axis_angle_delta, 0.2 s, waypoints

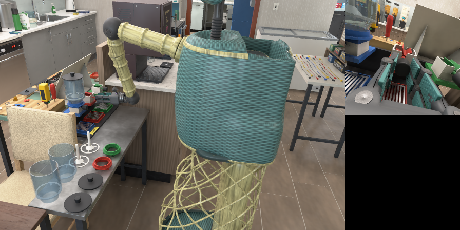R 733 -487 173, 99 -9 -12, -9 -100 0, 29. Base. Camera 126 1157 952, 6 -88 -46, -99 -10 4

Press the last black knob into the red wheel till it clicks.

position: 0.2 0.0 -0.2; rotation: -0.14 -0.99 0.00 4.1; gripper: 0.0
base: 0.0 0.0 0.0
